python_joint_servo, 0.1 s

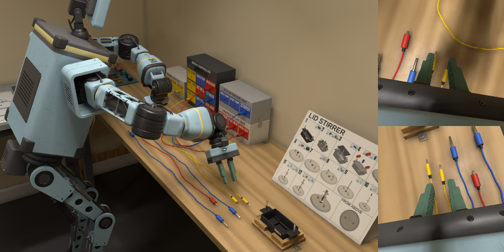R joints 119 85 -114 101 -129 86 -61, 395 -653 71, -4 -61 -79, -100 7 0, 25. L joints 114 -9 -110 82 -85 103 4, 401 -6 62, -3 54 -84, 100 6 0, 25. Torso joints 420. Base. Camera -405 -1685 970, 46 76 -47, 86 -52 0
right.servo_j([2.070, 1.477, -1.989, 1.760, -2.243, 1.495, -1.071])
right.gripper.move(0.025)
left.servo_j([1.996, -0.156, -1.913, 1.439, -1.492, 1.802, 0.074])
left.gripper.move(0.025)
torso.move(0.420)
base.move(0.000, 0.000, 0.000)

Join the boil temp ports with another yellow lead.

right.servo_j([2.038, 1.474, -2.007, 1.674, -2.247, 1.409, -1.099])
left.servo_j([1.994, -0.184, -1.942, 1.426, -1.468, 1.765, 0.098])
torso.move(0.422)
